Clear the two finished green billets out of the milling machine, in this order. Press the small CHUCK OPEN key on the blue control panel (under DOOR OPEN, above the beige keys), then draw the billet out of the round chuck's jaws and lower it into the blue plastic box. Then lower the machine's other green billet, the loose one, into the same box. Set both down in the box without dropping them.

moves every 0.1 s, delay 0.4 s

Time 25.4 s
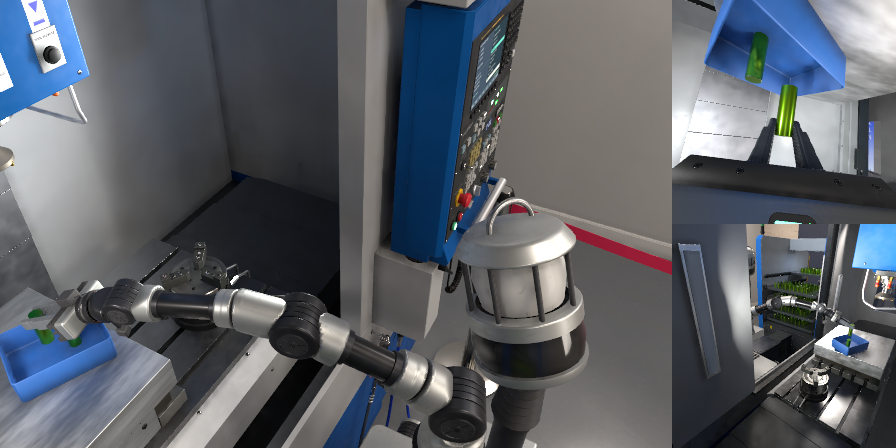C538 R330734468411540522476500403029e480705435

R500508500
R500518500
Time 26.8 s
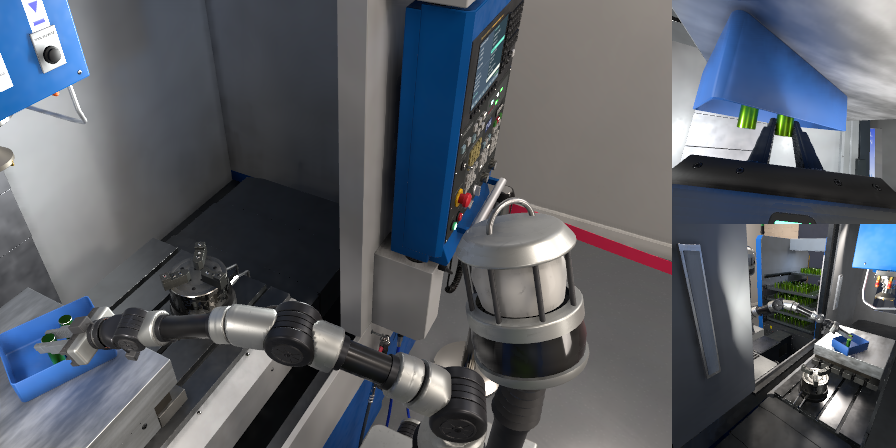C538 R330756468411540522476500403029e477709434

hold
hold
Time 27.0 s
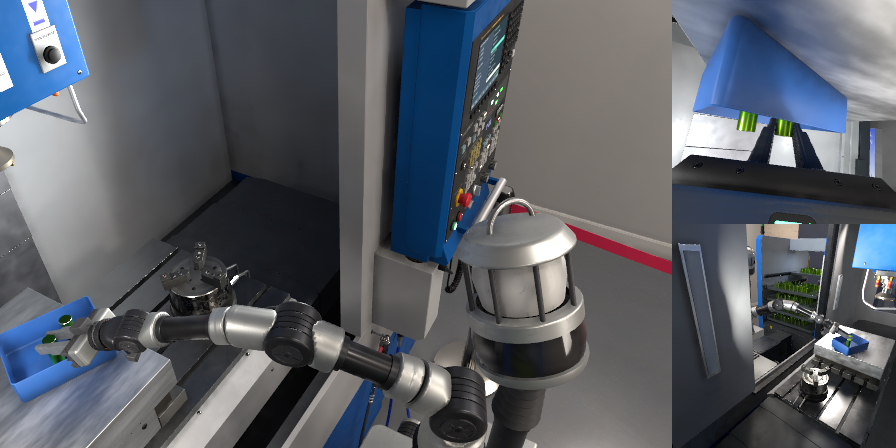C538 R330756468411540522476500403029e477709434

R500499500
R501498500
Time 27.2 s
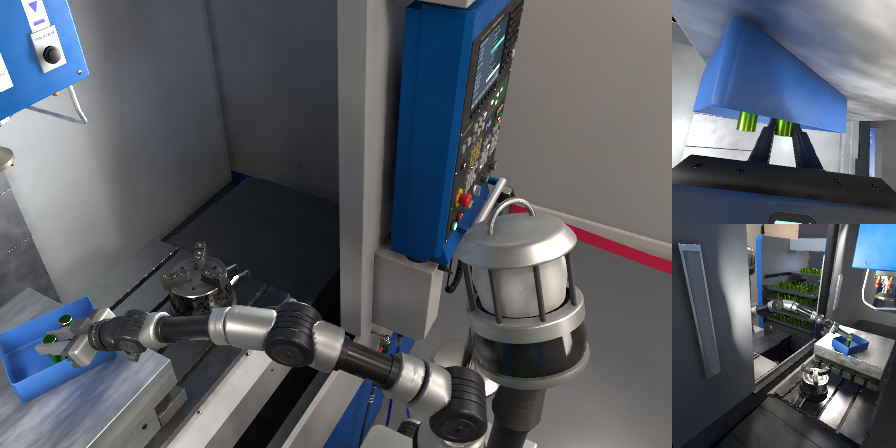C538 R330756468411540522476500403031e477709434

R507494498
R515488496
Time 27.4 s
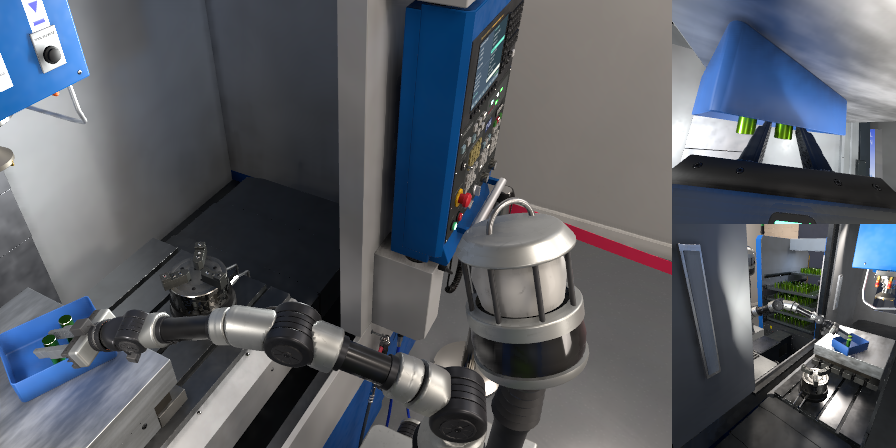C538 R330757468411541522476500403044e477710434

R526479493
R535473491500500500509
